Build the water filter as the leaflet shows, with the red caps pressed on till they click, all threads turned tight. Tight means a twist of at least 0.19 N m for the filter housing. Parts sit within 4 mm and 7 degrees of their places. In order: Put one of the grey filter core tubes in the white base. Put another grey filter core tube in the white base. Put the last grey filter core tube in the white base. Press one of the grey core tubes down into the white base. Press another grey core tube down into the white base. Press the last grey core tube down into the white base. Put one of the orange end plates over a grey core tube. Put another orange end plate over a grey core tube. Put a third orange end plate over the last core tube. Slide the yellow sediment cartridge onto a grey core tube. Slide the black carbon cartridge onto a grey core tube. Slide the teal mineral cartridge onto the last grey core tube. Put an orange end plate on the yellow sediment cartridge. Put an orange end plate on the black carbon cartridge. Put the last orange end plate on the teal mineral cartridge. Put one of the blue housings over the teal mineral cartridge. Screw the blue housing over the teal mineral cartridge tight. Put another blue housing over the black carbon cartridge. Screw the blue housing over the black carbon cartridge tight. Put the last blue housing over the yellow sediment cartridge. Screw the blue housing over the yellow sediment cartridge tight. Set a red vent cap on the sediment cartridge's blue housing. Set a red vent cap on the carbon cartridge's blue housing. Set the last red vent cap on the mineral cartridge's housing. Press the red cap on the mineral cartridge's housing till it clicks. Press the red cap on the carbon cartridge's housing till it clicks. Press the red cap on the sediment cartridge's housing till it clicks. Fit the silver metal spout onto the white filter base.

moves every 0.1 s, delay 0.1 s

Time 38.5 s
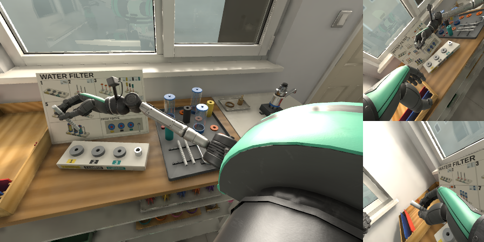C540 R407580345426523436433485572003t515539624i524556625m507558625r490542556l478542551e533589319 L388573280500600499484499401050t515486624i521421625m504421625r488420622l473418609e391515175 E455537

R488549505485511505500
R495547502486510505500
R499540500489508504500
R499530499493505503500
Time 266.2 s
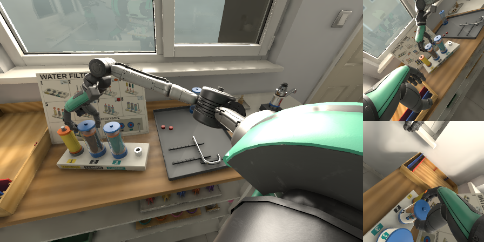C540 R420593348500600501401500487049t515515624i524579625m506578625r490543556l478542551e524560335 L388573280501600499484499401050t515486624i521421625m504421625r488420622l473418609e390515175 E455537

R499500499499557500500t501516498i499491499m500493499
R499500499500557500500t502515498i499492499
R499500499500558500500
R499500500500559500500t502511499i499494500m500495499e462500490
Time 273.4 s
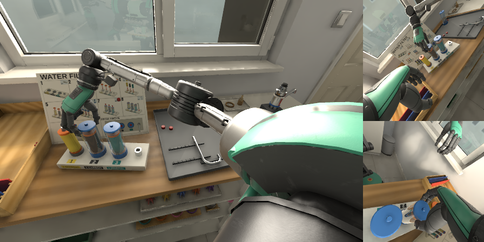C540 R420593348500600501431501428049t515514625i524578626m506578625r490541557l478541552e509556331 L388573280501600499484499401050t515486624i521421625m504421625r488420622l473418609e391515175 E455537

R501500500500556501500
R500500499500555501500t501512499i499493499m500494499r499501499e529508504
R500500499500555500500m500494499
R500500500499556500500t501511499i499494499m500495499
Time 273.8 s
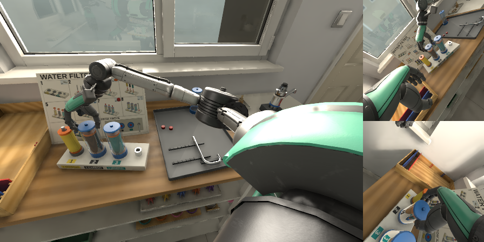C540 R420593348499600502400499496050t515514625i524578626m506578625r490542556l478542551e526561335 L388573280501600499484499401050t515486624i521421625m504421625r488420622l473418609e390515175 E455537

R500500500500557500500t502513498i499493499m500494498r500501500
R500500499500558500500t502514498
R499500499500559500500t502516498i499492499m500493499
R499500500500559499500t501508500i499496500m500496500e456499487
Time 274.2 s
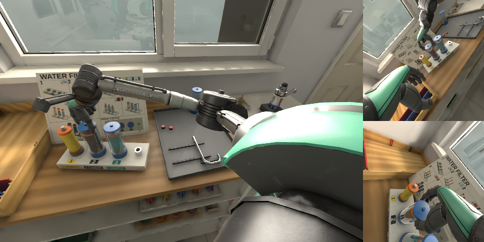C540 R420593348499600501427499569050t515514624i524578625m506578625r490543556l478542551e523563334 L388573280501600499484499401050t515486624i521421625m504421625r488420622l473418609e391515175 E455537

R499500500500559499500t500499500i500501500m500500501r500499500
R499500499500534499500m500501500
R500500499500491499500t501499500i500502500m500502500
R501500500500457498500t501498500i500502500m500502499e534497515
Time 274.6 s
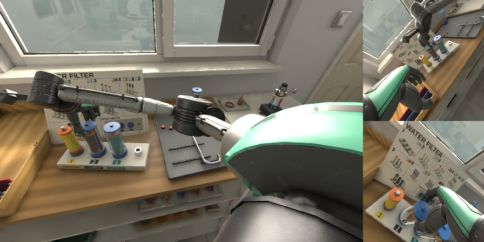C540 R420593348498600501490499599052t514512624i524579625m506580626r490542556l478542551e508563329 L388573280501600499484499401050t515486624i521421625m504421625r488420622l473418609e391515175 E455537

R502500501500444499500t501497500i500503500m500503500
R502499500500442500500t500497500i500505500m500504500r500500503l501498502
R501499499500442500500t500498500r500499504l500499502
R500499500500442500500r500497504l501498505
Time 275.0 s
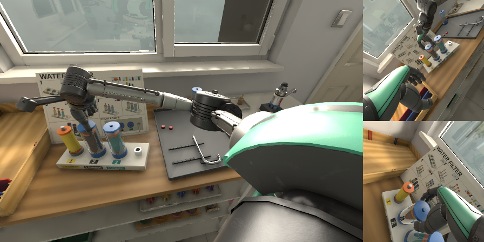C540 R420593348500600501429499571059t515509625i524582625m506583625r490542557l478541552e522562334 L388573280501600499484499401050t515486624i521421625m504421625r488420622l473418609e390515175 E455537

R499499500499443500500i499501500r500499506l500500504
R499499501499444500500t500501500l500499503
R499498500499444501500l500500502
R500499500499444501500r500500502
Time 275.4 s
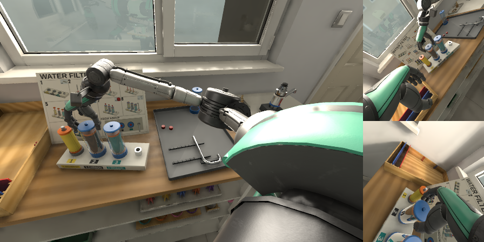C540 R420593348500600502400500499061t515508625i524585625m506584625r490540564l478540557e526561335 L388573280501600499484499401050t515486624i521421625m504421625r488420622l473418609e391515175 E455537

R499499500499444501500r500500502l501500502
R499499499500447501500t500504500i500496500m500495500l501499502
R499498499500459500500i500495500
R500499499501470500500t500504500m500495500l500500501
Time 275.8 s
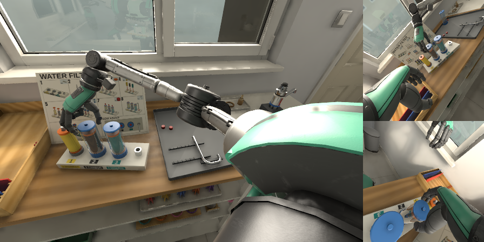C540 R420593348498600501429499429059t515510625i523584626m506583625r490540566l479539559e509557331 L388573280500600499484499401050t515486624i521421625m504421625r488420622l473418609e391515175 E455537

R501500500501475500500t500504500i500496500m500497500
R500500501500475500500i500498500
R500500500500487499500t500510499i500496500m500495499r500500497l500500498
R500500500501506499500t500516498i500492499m500492498l501500497
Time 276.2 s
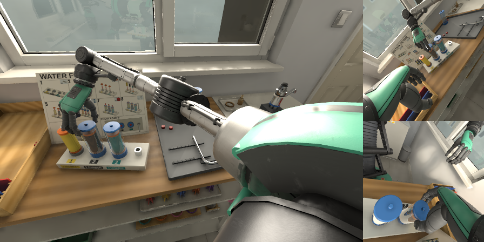C540 R420593348498600500463499407052t516513625i523580626m506579626r490540566l479539560e493548324 L388573280500600499484499401050t515486624i521421625m504421625r488420622l473418609e390515175 E455537

R501500501501520500500t500517497r500500497e536519521
R502500501500524500500t501519497i499491499m500491498r500500497l501501497
R502500500500525500500r500500497
R501500500500535500500i499490499m500490498r500500497l500500498
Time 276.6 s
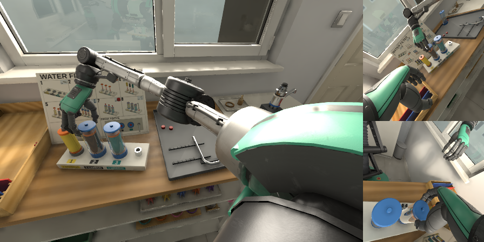C540 R420593348499600501447500415049t514514624i524579625m506578625r490540563l479539556e501552328 L388573280501600499484499401050t515486624i521421625m504421625r488420622l473418609e390515175 E455537

R501500500500548500500t503518498r500500497l500500498
R501500500500555501500
R501500500500556501500t503519497r500501497l500501498e543505509
R501500499500556501500e528507504
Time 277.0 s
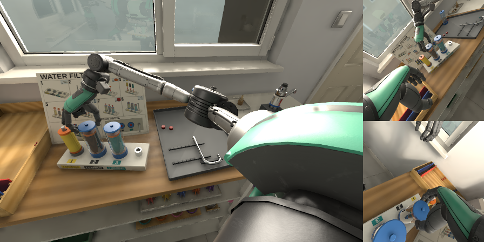C540 R420593348500600501408500461049t514514625i524578625m507577625r490540559l479540554e520560334 L388573280501600499484499401050t515486624i521421625m504421625r488420622l473418609e391515175 E455537

R501500499500555500500
R500500499500556500500t504518497m499490498r500501499l500501499
R500500499500557500500
R500500499500558500500t506518498l500501499
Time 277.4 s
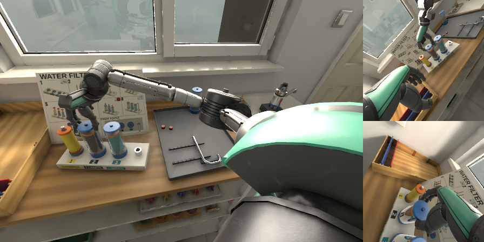C540 R420593348500600501407499537049t513514624i524578626m506578625r490541557l478541552e527561335 L388573280501600499484499401050t515486624i521421625m504421625r488420622l473418609e391515175 E455537

R500500500500559500500i498492499
R499500500501550499500t505508499i499496499m500495499e463498490
R500499499500482500500t504499500i499500500m500499500
R501499500500463500500t504498500i499501500m500501500
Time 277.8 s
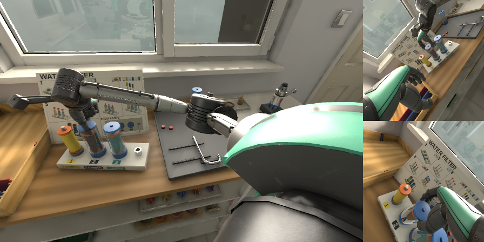C540 R420593348498600500458499591049t507515624i525577625m507579626r490542557l478542551e516563332 L388573280501600499484499401050t515486624i521421625m504421625r488420622l473418609e391515175 E455537

Rt502498500i500502500m500501500
Rt499498500i500502500m500502500
Rt500497500i500503500m500503499
Rt501497500i500505500m500505499r500498503l501498503
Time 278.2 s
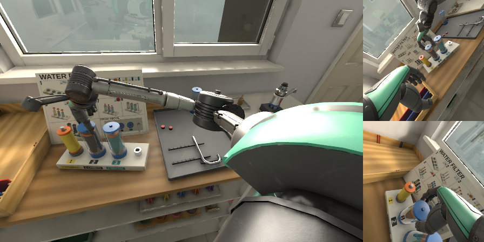C540 R420593348498600500431499572054t512511624i524581626m506581626r490542557l478542551e522562333 L387573280500600499484499401050t515486624i521421625m504421625r488420622l473418609e390515175 E455537

Rt503502501i500499500m500498500r500498507l501497507
R501500501500505500500t503506500i500495500m500495500r500499509l501498508
R501500501500512500500i500495500m500495500
R500500500500516500500t501505500i500495500m500495500l500500502
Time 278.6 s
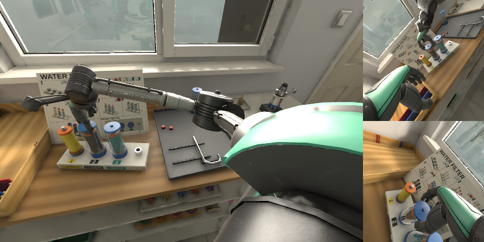C540 R420593348499600500433499574054t514512625i524581626m506581625r490540563l479539557e522562334 L388573280501600499484499401050t515486624i521421625m504421625r488420622l473418609e391515175 E455537

R500499500500517500500i499498500m500498500
R500499500500512499500t502511499i499495499m500495499r500500497l500500498
R501500500500506499500t504518498i498492499m500492498
Rl501500497
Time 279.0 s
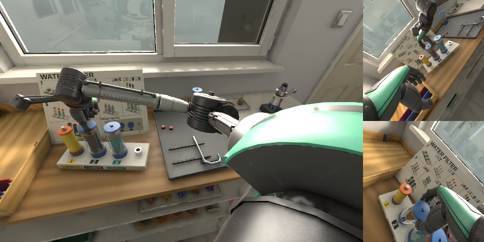C540 R420593348499600500450500586051t512513624i524579626m506579626r490540565l479539559e518563333 L388573280501600499484499401050t515486624i521421625m504421625r488420622l473418609e391515175 E455537

Rt505519497i499490499m500490498r500500497
Rl501501497
Rr500500497
Rr500500497l500500498
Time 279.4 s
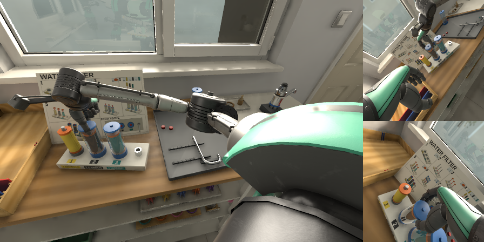C540 R420593348499600500450500587049t513515624i525578625m507578625r491540562l479539556e518563332 L388573280501600499484499401050t515486624i521421625m504421625r488420622l473418609e391515175 E455537

R500499500500505500500l500500498
R500499500500512500500t506518498r499501497l500500498
R500500500500517500500
R500500500500518500500t509519498l500501498
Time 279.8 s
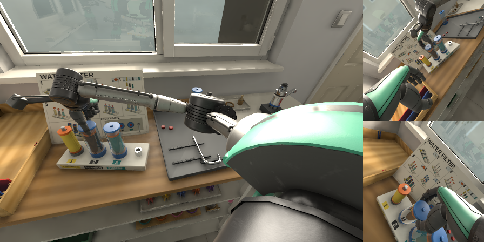C540 R420593348499600500456500590049t511515624i525578626m507579625r490540558l479540553e516563332 L388573280501600499484499401050t515486624i521421625m504421625r488420622l473418609e391515175 E455537

R501499500500513500500
R501499500500507500500t515519497m498489497r500501499l500501499
hold
Rt518519497i497492498r500502499
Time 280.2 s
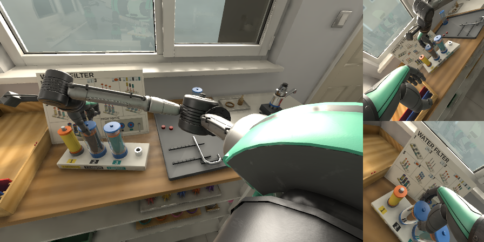C540 R420593348499600500471500596048t507515624i526577626m508579626r490541557l479541551e512563330 L388573280501600499484499401050t515486624i521421625m504421625r488420622l473418609e391515175 E455537

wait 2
Rt514517498m499491498
R499498500500501500500t507508500i498496500m500496500
R500498500t500499500i500500501m500501500
R500498500t500499500i500501500
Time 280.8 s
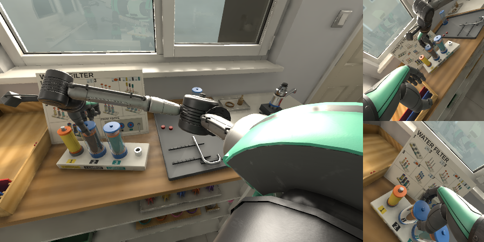C540 R421593348499600500471500596049t509515624i526578625m506578625r490543556l478541551e512563330 L388573280501600499484499401050t515486624i521421625m504421625r488420622l473418609e391515175 E455537

R500498500t501499500i500502500m500502500
R500496500t501498500i500502500m500502500
R500487500500500500500t501497500i500504500m500504500
R500479501t503497500m500503500r500499502l500499501
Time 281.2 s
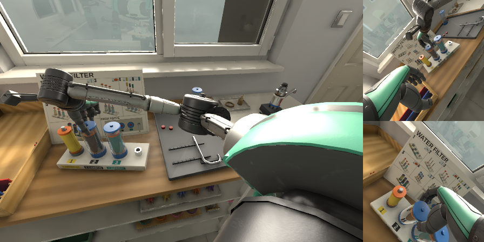C540 R421592348499600500472500596053t508512624i526580626m506580625r490543556l478541551e512563330 L388573280501600499484499401050t515486624i521421625m504421625r488420622l473418609e391515175 E455537

R504476504t504494500i499507500m500507500r500497503l500499503
R510478509t505495500m500505500r500498506
R522485520i498504500r500500504l501499505
R533492531t502499500r500500503
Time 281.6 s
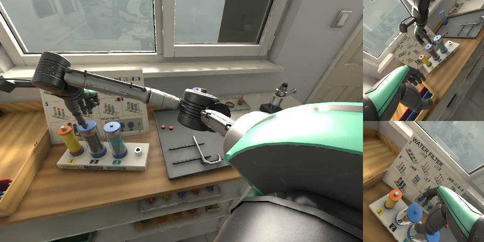C540 R422583350499600500472500596066t512507624i525587626m506587625r490540559l478540554e513560332 L388573280501600499484499401050t515486624i521421625m504421625r488420622l473418609e391515175 E455537

R541498538t501500500r500500502l500500503e541497511
R543501539500499500500r500500502l500500502e544496510
R543503539500495500500r500500502l500500502
R543505538500491500500r500500502
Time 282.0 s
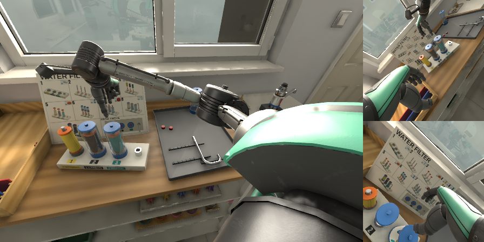C540 R437582364498600500471500596067t514506624i524588626m506588625r490541563l478540558e527558336 L388573280501600499484499401050t515486624i521421625m504421625r488420622l473418609e391515175 E455537

R544503539500489500500r500500502
R544504538500488500500
R544503538501488500500
R544504538501488500500
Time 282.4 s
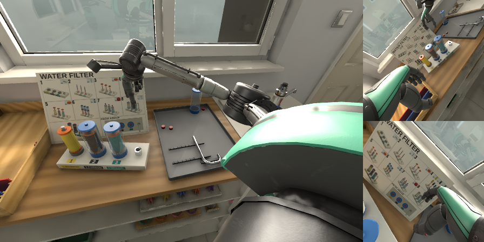C540 R455583380499600500458500591067t514506624i524588626m506588625r490541566l478539559e547557336 L388573280501600499484499401050t515486624i521421625m504421625r488420622l473418609e391515175 E455537

R545503538500488500500e535487494
R545502537500488500500e530485494
R545501537500488500500
R546502536500487500500
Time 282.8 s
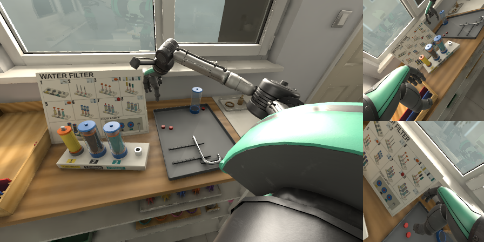C540 R473585395499600500443499582067t514506624i524588626m506588625r490541566l478539559e561552334 L388573280501600499484499401050t515486624i521421625m504421625r488420622l473418609e391515175 E455537

R546502536501487500500
R546501535501488500500
R546500535501488500500
R547501535500489500500
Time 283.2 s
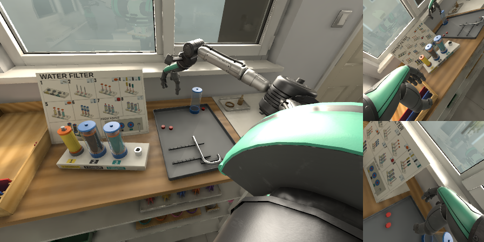C540 R492585410499600501429499571067t514506624i524588626m506588625r490541566l478540559e567550332 L388573280501600499484499401050t515486624i521421625m504421625r488420622l473418609e391515175 E455537

R547501535501493500500
R546502535
R545506534
R541509530
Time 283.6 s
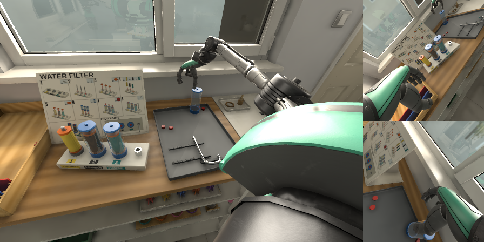C540 R511586424499600501422498563067t514506624i524588626m506588625r490541566l478540559e563550334 L388573280501600499484499401050t515486624i521421625m504421625r488420622l473418609e391515175 E455537

R528513521
R515514512
R506510505
hold
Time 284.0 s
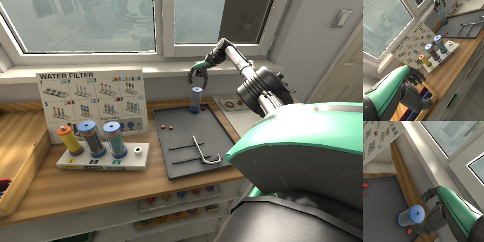C540 R524591433498600501422498563067t514506624i524588626m506588625r490541566l478540559e552547337 L388573280501600499484499401050t515486624i521421625m504421625r488420622l473418609e391515175 E455537

hold
hold
hold
R500511501
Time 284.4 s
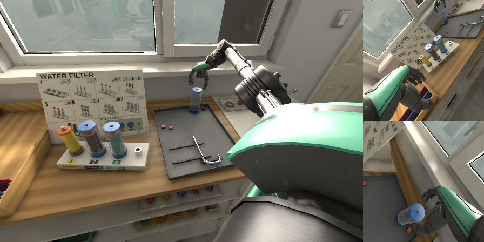C540 R524592434499600501422499563067t514506624i524588626m506588625r490541566l478540559e551547338 L388573280501600499484499401050t515486624i521421625m504421625r488420622l473418609e391515175 E455537

R500522501500499499500
R500524500
R500517500
R501509500
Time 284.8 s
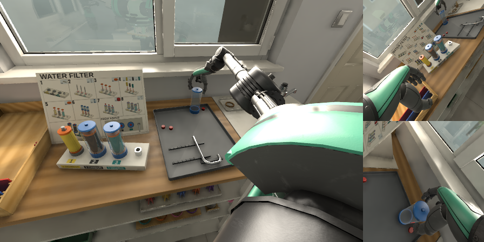C540 R524600434500600501422500562067t514506624i524588626m506588625r490541566l478540559e548548338 L388573280501600499484499401050t515486624i521421625m504421625r488420622l473418609e391515175 E455537

R500503500
hold
Rt501504501i500498500m500497500
Rt501510500i500492500m500492500
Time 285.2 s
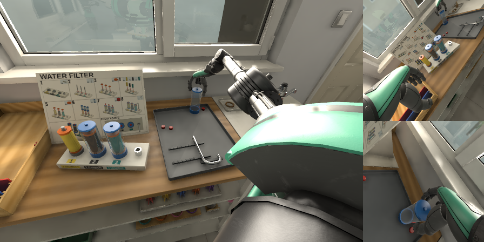C540 R524601434500600501422499562067t514506624i524588626m506588625r490541566l478540559e547549338 L388573280501600499484499401050t515486624i521421625m504421625r488420622l473418609e391515175 E455537

Rt501512500i500489500m500488500
Rt500502500i500499500m500499500
Rt500507499i500498499m500497499r500500499l501500499
Rt501514498i499495499m500494498r500500497l501500497
Rt501517497i499492499m500491498
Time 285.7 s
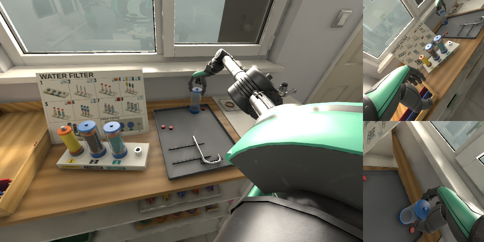C540 R524601434500600501422499562053t515514624i524581625m506581625r490541566l479539559e547549338 L388573280501600499484499401050t515486624i521421625m504421625r488420622l473418609e391515175 E455537

Rt501515498r500500497
Rt500517497i499491499m500489498r500500497l500500498
Rt500516498l500500498
Rr500500497l500501498
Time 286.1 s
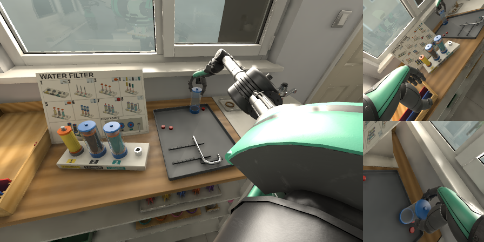C540 R524602434500600501422499562049t515516624i523580625m506580625r490541561l479540555e547549338 L388573280501600499484499401050t515486624i521421625m504421625r488420622l473418609e391515175 E455537

hold
Rt501518497r500501497l500501498
R500499500
R500498500
Rr499501498l500501498
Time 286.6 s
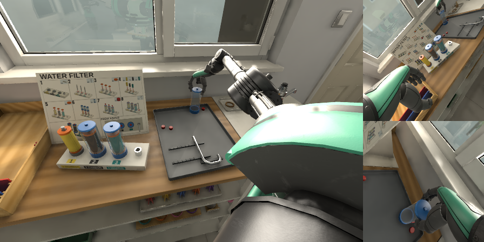C540 R524601434500600501422499562049t515515624i523579625m506579625r490541558l478541552e546549338 L388573280501600499484499401050t515486624i521421625m504421625r488420622l473418609e391515175 E455537

hold
hold
R501491499
R500482498500499500500
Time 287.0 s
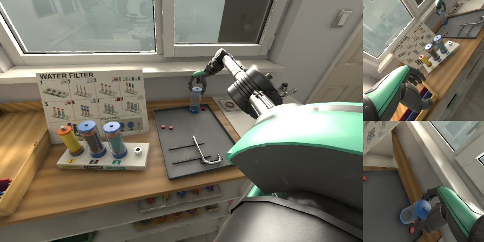C540 R524601434500600501422500562049t515515624i523579625m506579625r490542556l478542551e546548338 L388573280501600499484499401050t515486624i521421625m504421625r488420622l473418609e391515175 E455537

R495472495500494500500
R488466490500488500500
R476462483500483500500
R467462477500481500500
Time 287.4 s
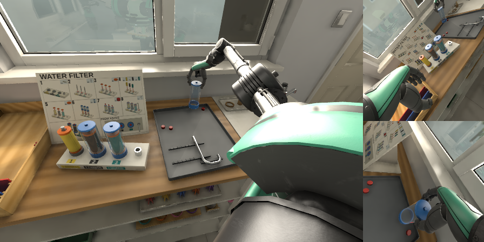C540 R521589431500600501415500553049t515515624i523579625m506579625r490542556l478542551e549546338 L388573280501600499484499401050t515486624i521421625m504421625r488420622l473418609e391515175 E455537

R461466473499480500500e502494500
R459469471499480500500
R457472470499479500500
R456474469499479501500
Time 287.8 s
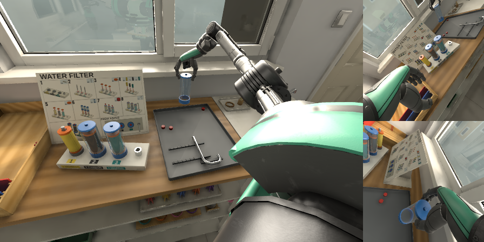C540 R505576421500600501404500527049t515515624i523579625m506579625r490542556l478542551e550544338 L388573280501600499484499401050t515486624i521421625m504421625r488420622l473418609e391515175 E455537

R455476469499480501500
R455477469500480500500
R455478469500480500500
R454479468500480500500
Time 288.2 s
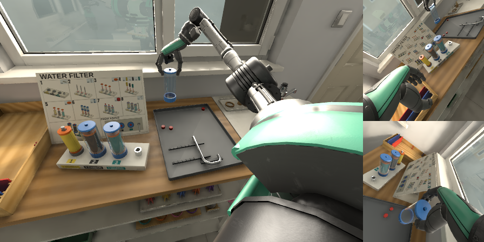C540 R487566408500600501400500499049t515515624i523579625m506579625r490542556l478542551e544543339 L388573280501600499484499401050t515486624i521421625m504421625r488420622l473418609e391515175 E455537

R454482468499480500500
R454483468499479500500
R453484468499479501500
R453486467500481501500
